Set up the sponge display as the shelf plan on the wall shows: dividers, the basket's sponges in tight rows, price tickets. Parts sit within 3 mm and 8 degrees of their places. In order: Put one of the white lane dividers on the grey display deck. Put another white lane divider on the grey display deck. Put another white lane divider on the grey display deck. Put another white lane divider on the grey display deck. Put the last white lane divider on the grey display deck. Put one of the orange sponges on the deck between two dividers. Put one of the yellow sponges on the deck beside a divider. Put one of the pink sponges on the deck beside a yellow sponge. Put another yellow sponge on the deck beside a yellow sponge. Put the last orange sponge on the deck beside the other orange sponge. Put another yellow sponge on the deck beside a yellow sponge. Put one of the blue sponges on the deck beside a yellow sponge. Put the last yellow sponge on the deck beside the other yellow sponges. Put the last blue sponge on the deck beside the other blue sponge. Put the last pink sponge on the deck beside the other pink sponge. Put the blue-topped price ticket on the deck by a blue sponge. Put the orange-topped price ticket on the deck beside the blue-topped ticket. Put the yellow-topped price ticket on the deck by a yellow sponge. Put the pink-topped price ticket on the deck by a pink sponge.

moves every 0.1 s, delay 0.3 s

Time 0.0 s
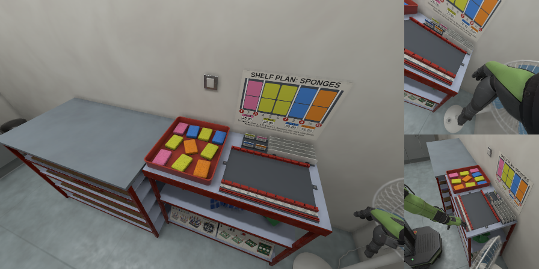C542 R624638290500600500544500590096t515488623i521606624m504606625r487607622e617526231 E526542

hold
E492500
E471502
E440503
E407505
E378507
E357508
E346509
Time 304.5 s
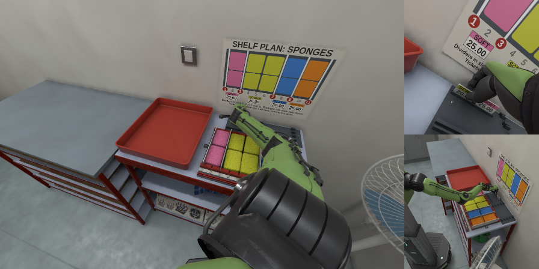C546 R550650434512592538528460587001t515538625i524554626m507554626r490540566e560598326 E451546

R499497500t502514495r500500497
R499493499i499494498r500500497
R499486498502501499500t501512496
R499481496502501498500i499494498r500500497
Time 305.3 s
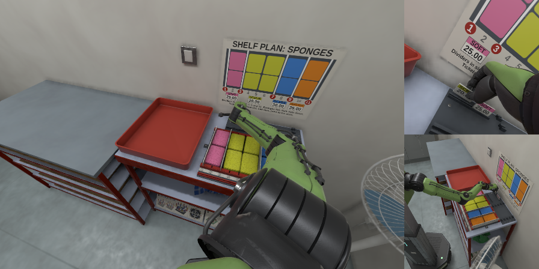C546 R550645434514591540529458586000t515540624i524554625m506553625r490540560e563596325 E451546

R497492497r500501499
hold
hold
R500500500r500501499
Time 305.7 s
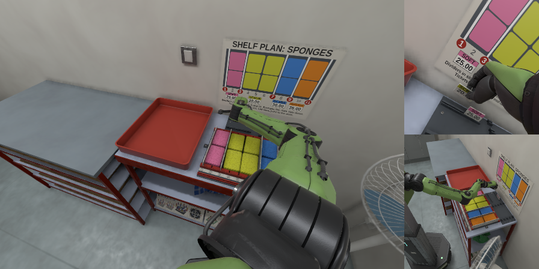C546 R549635431515588545528452583000t515540624i524554625m506553625r490541558e570588325 E451546

B499500500
B492500503
B480500508
B466500515
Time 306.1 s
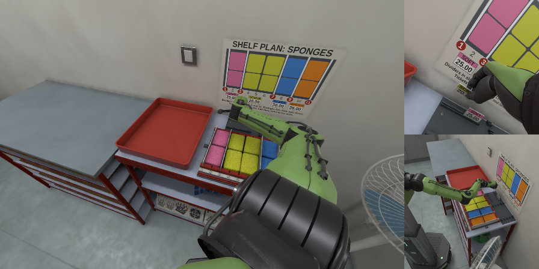C546 R549635431516588546528452583000t515540624i524554625m506553625r490542557e571588325 E451546

B453499521
R501498498 B443499525
B438498526
B438498526
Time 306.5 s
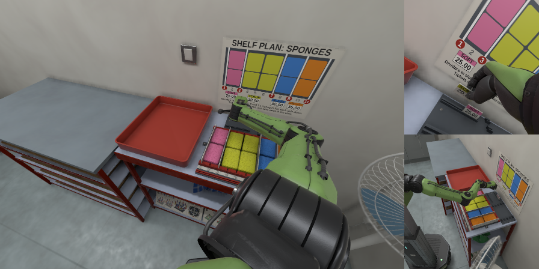C546 R549635430516588545528452583000t515540624i524554625m506553625r490543556e572587324 E451546

B441498525
B447499520
B457499516
R500500500 B470499512
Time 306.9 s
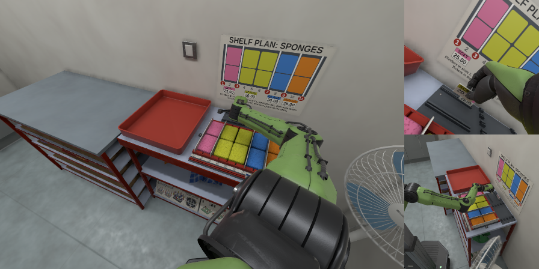C546 R548635431516588546528452583000t515540624i524554625m506553625r490543556e570588325 E451546

R499501501 B485500506
hold
hold
hold
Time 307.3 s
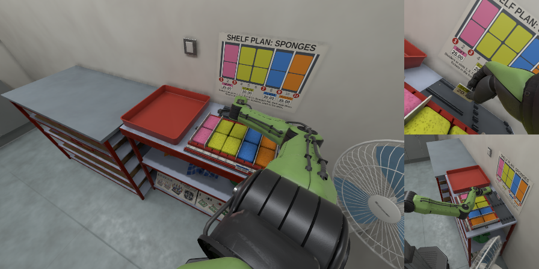C546 R548634431515587546528452583000t515540624i524554625m506553625r490543556e570588326 E451546

hold
R495497494500501500500
R486497488
R476496478499502499500
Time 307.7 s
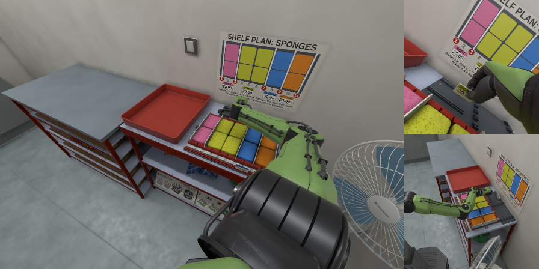C546 R549635430516588546528452583000t515540624i524554625m506553625r490543556e571587325 E451546

R471495469498503499500
R469495462497504499500
R470497458496504500500
R472500456496503500500
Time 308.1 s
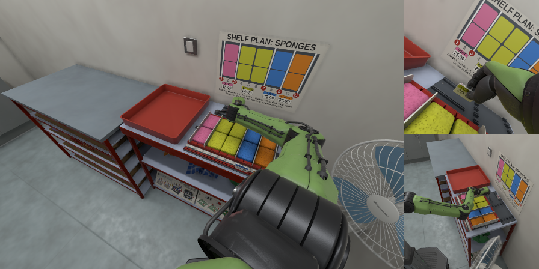C546 R543634426517588545529452583000t515540624i524554625m506553625r490543556e572587324 E451546

R474500455496502501500t500513495r500501500
R476499454495502501500
R478500453495503502500
R481501452494502502500
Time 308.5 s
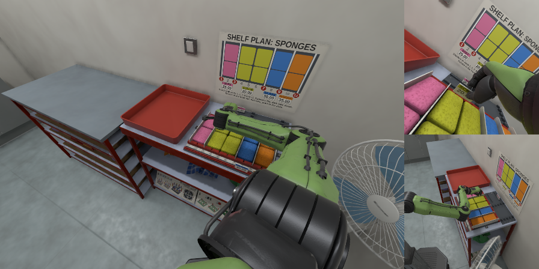C546 R531632409519590540533456583000t515540624i524554625m506553625r490543556e572589323 E451546

R483502451494502502500
R486504450493501502500
R488507450493501503500
R491510453492501503500
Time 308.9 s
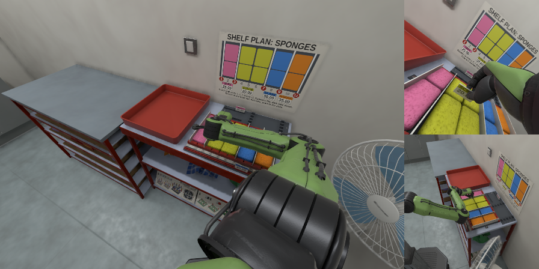C546 R522632389518592534537462585000t514540624i524554625m506553625r490543556e572594320 E451546

R493512458492501503500
R496517469493501503500
R498520482495501503500
R499518492496500503500
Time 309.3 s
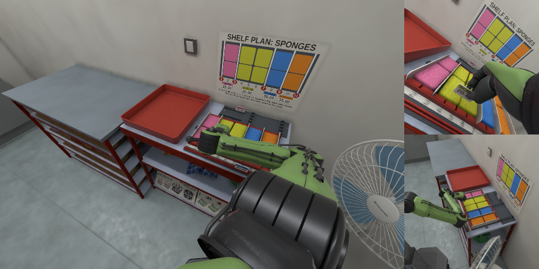C546 R517634369514596525539471587000t514540624i524554625m506553625r490543556e572601314 E451546

R499512498
R499507500
hold
R500502500
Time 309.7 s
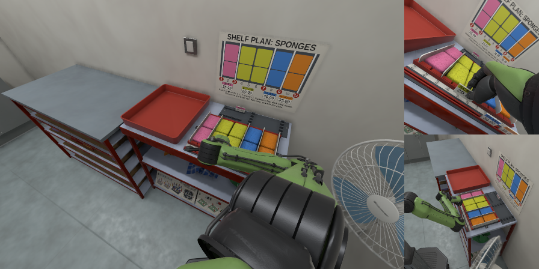C546 R516641359510598517541480589000t514540624i524554625m506553625r490543556e573605308 E451546

R500501500500500500500
hold
hold
hold
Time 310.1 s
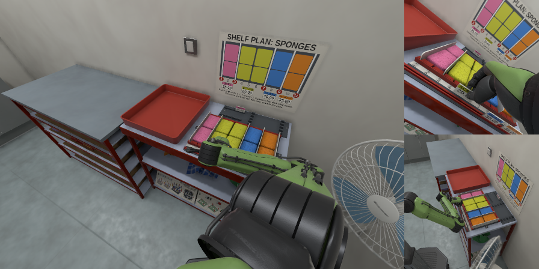C546 R516643359510598516541481589000t514540624i524554625m506553625r490543556e573606308 E451546

hold
R499499499
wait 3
R500502500
R500505501500500501500
R500507501499501501500
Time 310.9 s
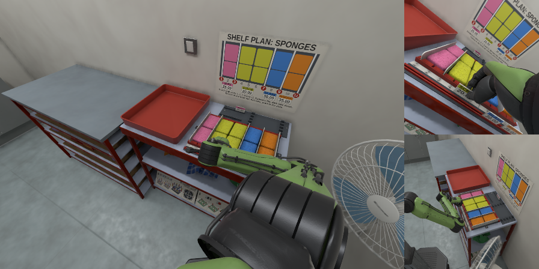C546 R516643359509598516541481589000t514540624i524554625m506553625r490543556e573606307 E451546

R500507501499501501500
R499506501
R500506500499500501500
R500505500
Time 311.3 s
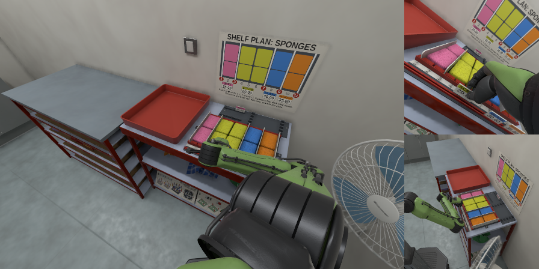C546 R516645360509598515542483589000t514540624i524554625m506553625r490543556e573607307 E451546

R500504500
R500504500
R500504500
R500504500500500501500
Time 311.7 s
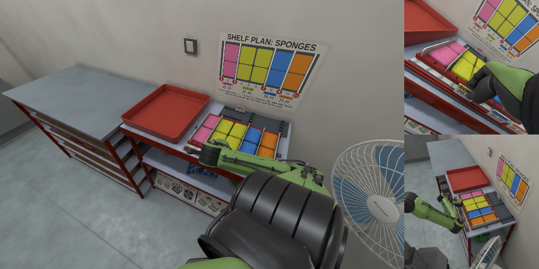C546 R516648360507599514542484589000t514540624i524554625m506553625r490543556e572608306 E451546

R500503500
R500502500500500500500
hold
hold
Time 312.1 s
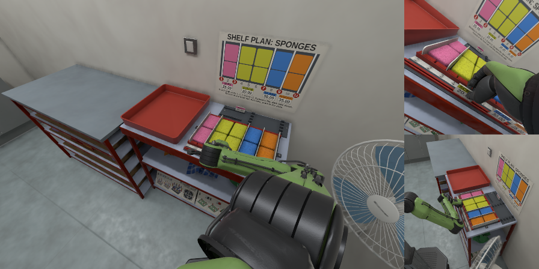C546 R516649360507599514542485589000t514540624i524554625m506553625r490543556e573608305 E451546

hold
R500501499500500500500
R500502499t500510497i499496499m500494498
Rt500503499i500499500m500498499
R499501500500500500500t500499500i500501500m500501500
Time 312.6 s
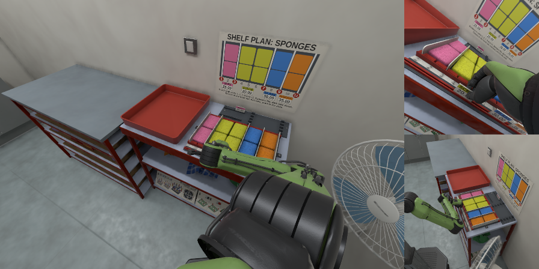C546 R516650360507599514542485589000t514540624i524554625m506553625r490543556e573608305 E451546

Rt500498500i500502500m500502500
Rt500497500i500504500m500504500
Rt500496500i500504500m500504500
Ri500504500m500505500r500499501
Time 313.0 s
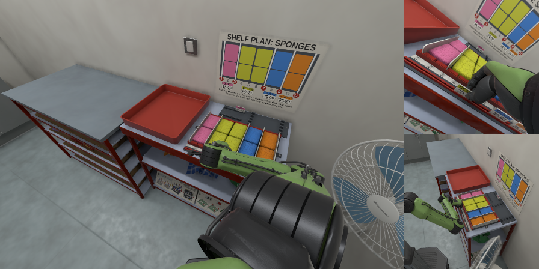C546 R516650360506599513542485590001t514538624i524555625m506554625r490543556e573608305 E451546

Rr500498505
Rt501498500r500499505
Ri500501500r500499505
R500498499r500499505
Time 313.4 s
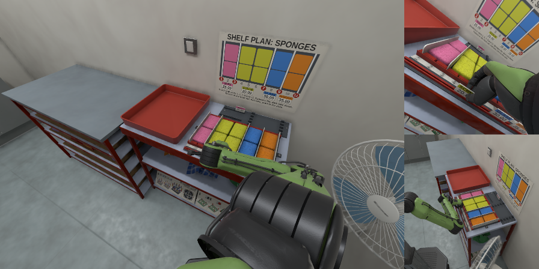C546 R516650360506599513542485590009t514535624i524559625m506559625r490543556e573608305 E451546

R500489499501500499500
R500480499503500498500r500499503
R499476500503500497500
R499477500503501497500
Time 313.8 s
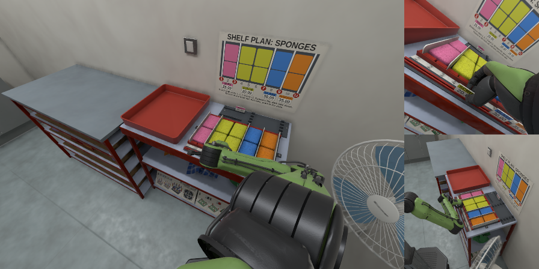C546 R516650360507599513542485590012t515533624i524561625m506561625r490541564e573608305 E451546

R500485500
R500493500
R500498500500500499500
R500499500
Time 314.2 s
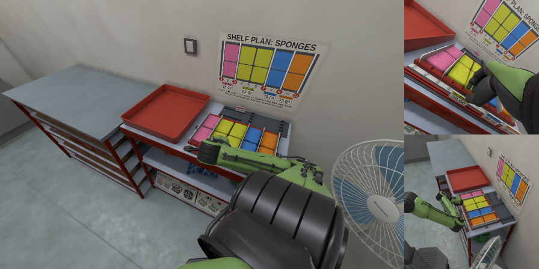C546 R516640360510598518542480589012t515533624i524561625m506561625r490540566e572606308 E451546

hold
hold
B504500498
B514500490
B529499479
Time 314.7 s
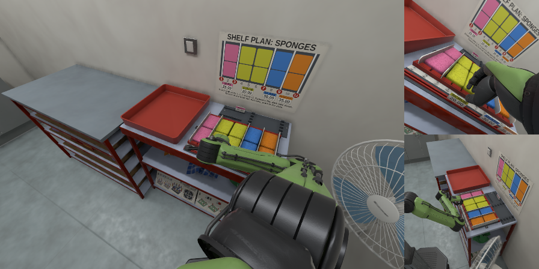C546 R516639360511598518542479588012t515533624i524561625m506561625r490540566e572606309 E451546

R498501502 B544499467
R498502502 B554498461
B559498457
B558497457
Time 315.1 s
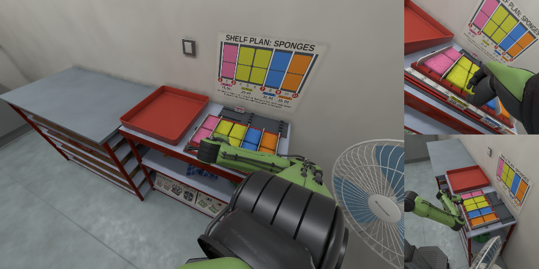C546 R516639360511598518542479588012t515533624i524561625m506561625r490540566e571606310 E451546

B553498461
B544498469
B531499479
B515499490
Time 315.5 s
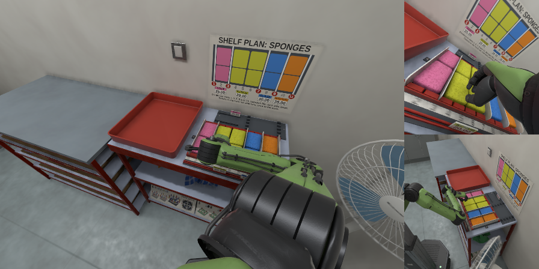C546 R517639359511598518542479588012t515533624i524561625m506561625r490540566e573605309 E451546

R501498498
hold
hold
hold
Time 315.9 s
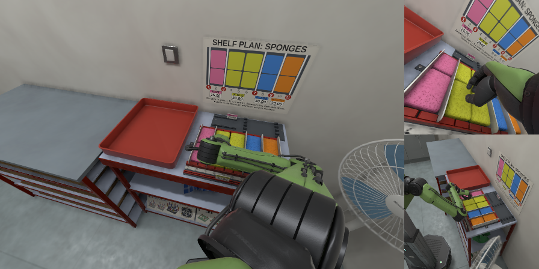C546 R517640359511598517542479589012t515533624i524561625m506561625r490540566e573605308 E451546

hold
hold
hold
R501499508501500499500 B500500500
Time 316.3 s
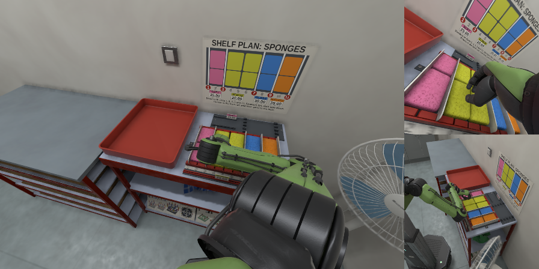C546 R516639360511598518542479588012t515533624i524561625m506561625r490540566e572606309 E451546

R501498520503499498500
R502496535504498497500
R504494546505498496500
R507494553506498496500
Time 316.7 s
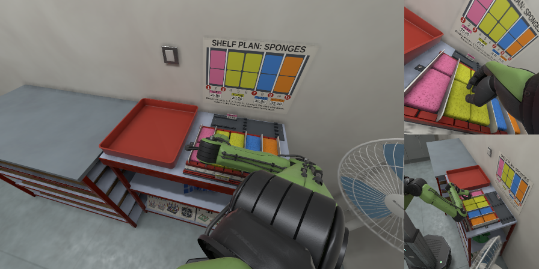C546 R516639361511598518542479588012t515533624i524561625m506561625r490540566e572605310 E451546

R510495554506498497500
R513496554506497497500
R516497554505497497500
R519498553505497498500
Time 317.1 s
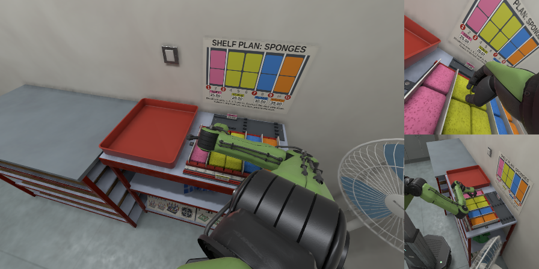C546 R518638376515596524539472588012t515533624i524561625m506561625r490540566e570602315 E451546

R520499552505496498500
R523498551505496499500
R525499550504496499500
R529500549504496499500
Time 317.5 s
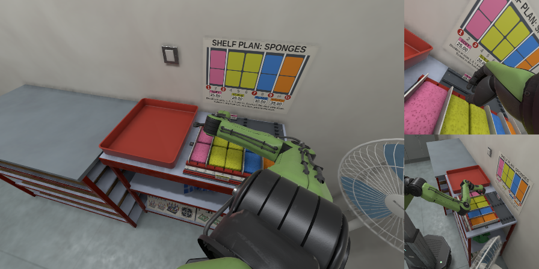C546 R524637401519593531533464587012t515533624i524561625m506561625r490540566e568598320 E451546

R531503546504495500500
R531507539504495501500
R528511531503495501500
R519510518502497501500
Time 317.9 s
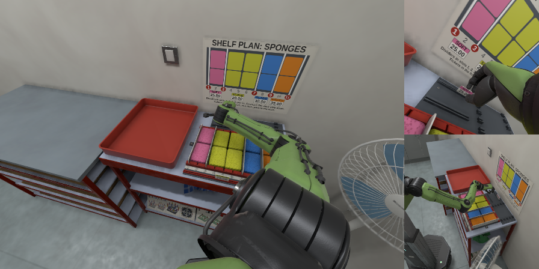C546 R534637423518591537528459587012t515533624i524561625m506561625r490540566e565596324 E451546

R509508507501498501500
R504504502
R502502500
R501501500
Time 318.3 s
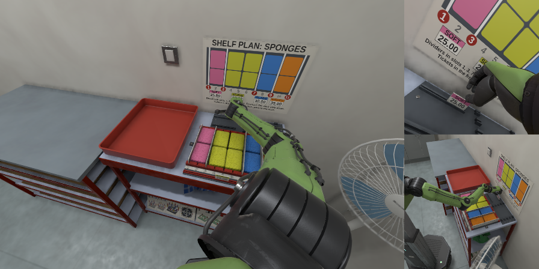C546 R545641436515590541523456587012t515533624i524561625m506561625r490540566e560596327 E451546

R500501500500500500500
hold
hold
hold
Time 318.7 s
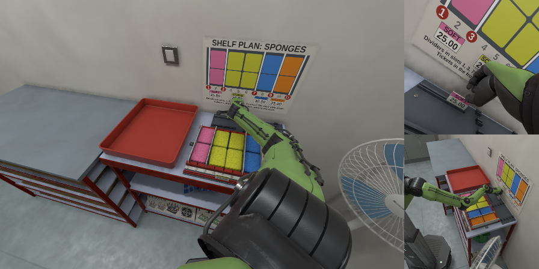C546 R546642437514590542522456587012t515533624i524561625m506561625r490540566e560596327 E451546

R500504500500500501500
R499508500499500501500
R499512500499499501500
R499513500499499502500
R500511499
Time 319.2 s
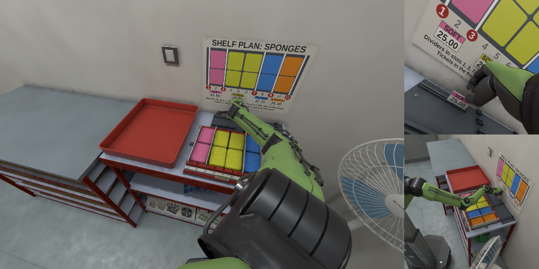C546 R546643437513590542523457587012t515533624i524561625m506561625r490540566e560597327 E451546

R499508498499500501500
R500506498
R500505498
hold
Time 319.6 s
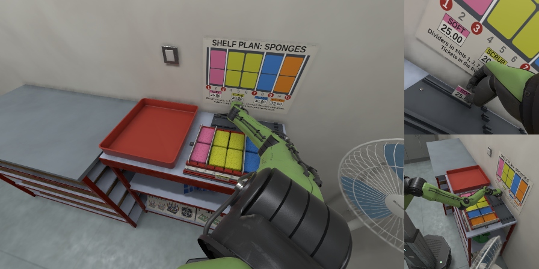C546 R545648437511591540523458588012t515533624i524561625m506561625r490540566e557599327 E451546

hold
Rt500503500i500496500m500496500
Rt500504500i500495500m500495500
Rt500504500i500495500m500495500
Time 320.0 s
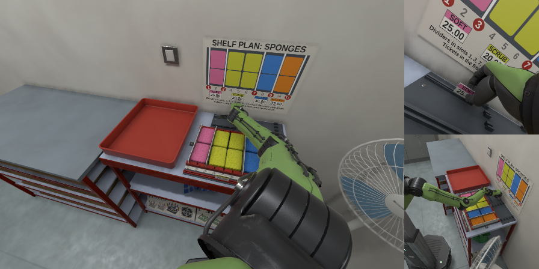C546 R545650436510591539523459588012t515533624i524561625m506561625r490540566e557600326 E451546

Rt500504500i500495500m500495500
Rt500504500i500495500m500495500
Rt500504500i500495500m500495500
Rt500503499i499498499m500498499
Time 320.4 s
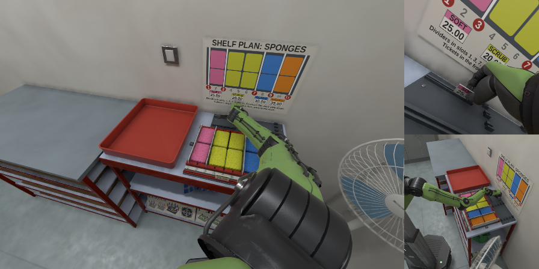C546 R545650436510591539523459588004t515537624i524556625m506556625r490540566e557600326 E451546

Rt501509497i499497498m500497497r500500498
Rt501514495i498495497m499494496r500500497
hold
R499499500t501514495i498493498m499493497r500500497
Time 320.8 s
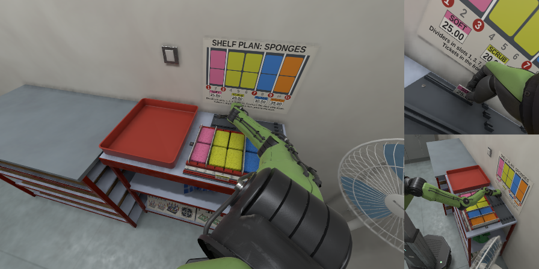C546 R545650436510591539523459588000t515538625i524553626m506553626r490540566e557599327 E451546

R499496500r500500497
R499493499501500500500t502513495i499493497
R500487498502500499500r500500497
R500481496502500499500
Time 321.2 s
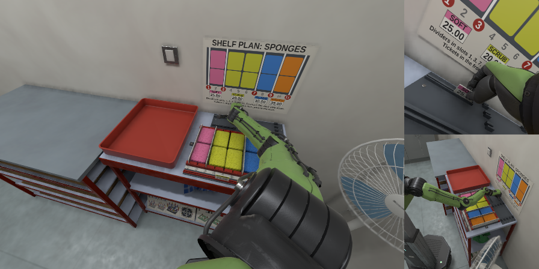C546 R545650436510591539523459588000t515540624i523553626m505553625r490540562e557600326 E451546

R499474494504501499500
R498472492504501499500r500501498
R497476492504500499500
R497483494
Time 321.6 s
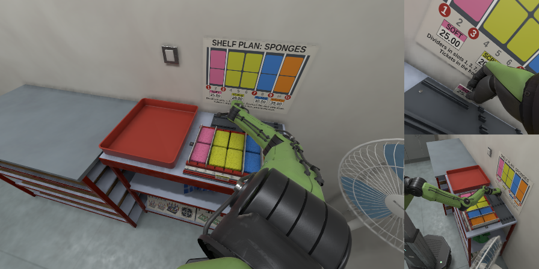C546 R545645436511590542523457587000t515540624i524553625m505553625r490540559e561597326 E451546

R498492497501500500500r500501499
hold
hold
hold
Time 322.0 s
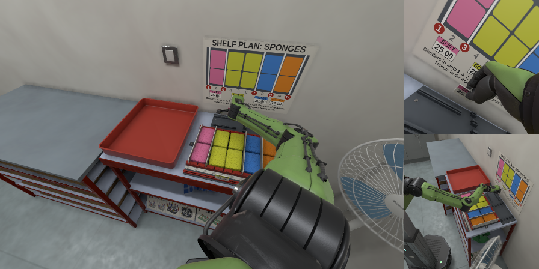C546 R544635433513588547522452585000t515540624i524553625m505553625r490541557e568590325 E451546

hold
hold
R500499500
R501499500
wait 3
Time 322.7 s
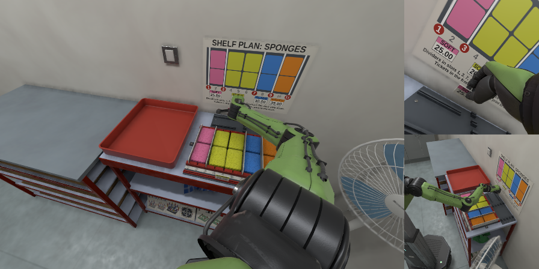C546 R544635433513588546523452585000t515540624i524553625m505553625r490542556e569590325 E451546

R500500500500500500500 B497500503
B490500512
R500499499 B479500526
R499498498 B468499541
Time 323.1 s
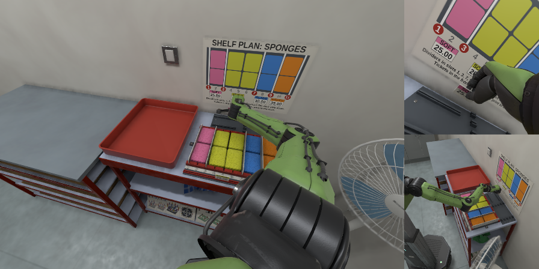C546 R545635433513588547523452585000t515540624i524553625m505553625r490542556e569589325 E451546

B458498553
R499498498500499500500 B450497563
B443497569
R500499500 B439496574
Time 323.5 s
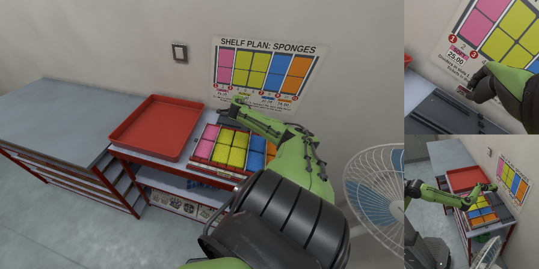C546 R545635432513588546523452585000t515540624i524553625m505553625r490542556e569590325 E451546

B438496577
R499500500 B439496577
B442496572
B447496566
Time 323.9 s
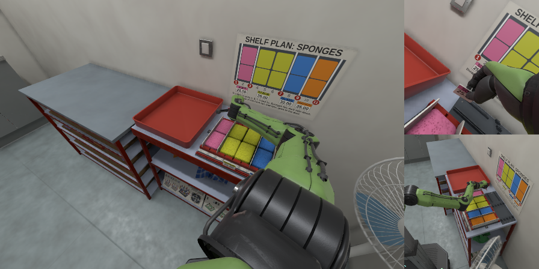C546 R544634433513588547522452585000t515540624i524553625m505553625r490542556e569590326 E451546

B454497557
R501500500 B462498545
B472499532
R501501501 B484499519
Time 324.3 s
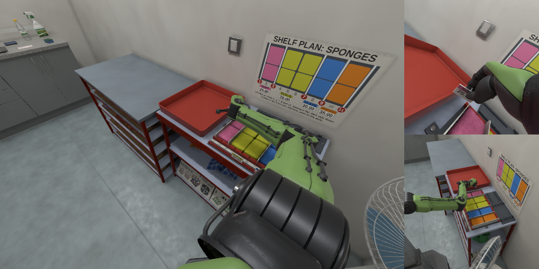C546 R544634433513588547522452585000t515540624i524553625m505553625r490542556e569590326 E451546

hold
R500502501
hold
hold
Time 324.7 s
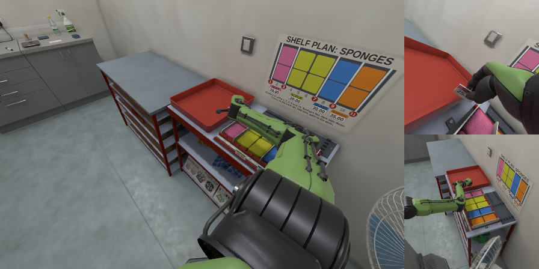C546 R544634433512587547522451585000t515540624i524553625m505553625r490542556e568589326 E451546

hold
hold
hold
R498497497500503500500 B500500500
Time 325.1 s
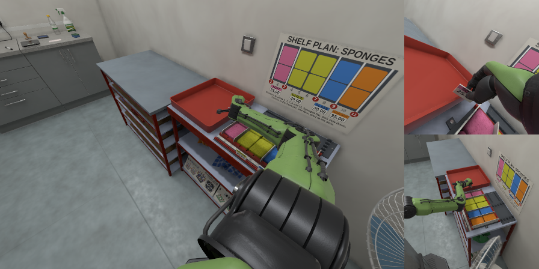C546 R545635433513587547522452585000t515540624i524553625m505553625r490542556e569589325 E451546

R497493491500506500500
R496489483499511499500
R496488476498515499500
R494491469498517500500
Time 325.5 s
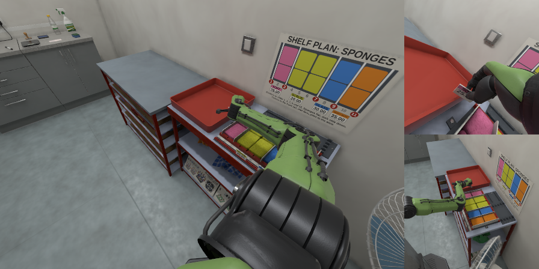C546 R544634431514588546524452584000t515540624i524553625m505553625r490542556e569589325 E451546

R493495464497517500500
R490500460495517502500
R484504458494517504500t500513495m500493496r500501499
R477507457492515506500
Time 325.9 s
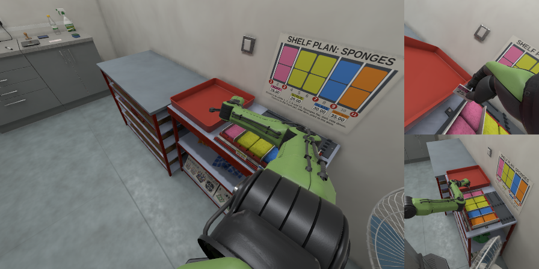C546 R543630420523588541541453578000t515540624i524553625m505553625r490542556e570589325 E451546

R472508458491513507500
R472510460490511507500
R475513463490510506500
R482519472491507505500
